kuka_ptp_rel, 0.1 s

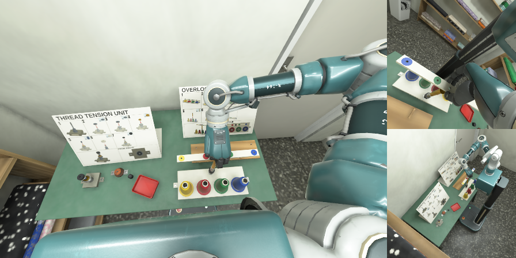R joints 97 45 -113 127 -60 81 74, 274 -110 287, 0 -1 -100, -100 1 0, 20, tips 14 28 124, 23 63 125, 6 63 125, -10 43 56, -22 41 51. Torso joints 834. Base. Head -5 60. Camera 120 -9 758, 49 -4 -87, -9 -100 0

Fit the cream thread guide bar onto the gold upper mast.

PTP_REL {A1 -0.54, A2 0.37, A3 -0.20, A4 -0.05, A5 -0.61, A6 -0.38, A7 -0.65}
GRIP(5.2)
